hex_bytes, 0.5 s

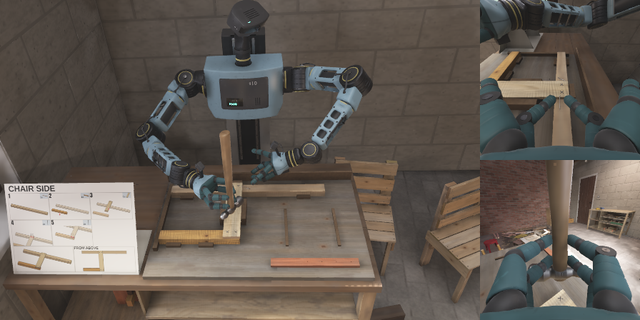R -85 881 939, 78 0 -63, -63 0 -78, 16, tips 19 -16 130, 19 16 131, -19 17 130, -19 -17 130. L -9 946 1151, -94 34 4, 5 0 100, 112, tips 19 91 116, 19 -91 117, -19 -14 131, -19 14 131. Base. Camera 1083, -4 61 79, 100 6 0

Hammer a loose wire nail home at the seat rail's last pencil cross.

800800800800800800FCD80080080080080080080080080080080080065A81593A7F485D7FB000800800800800800800800800800800800800800800800
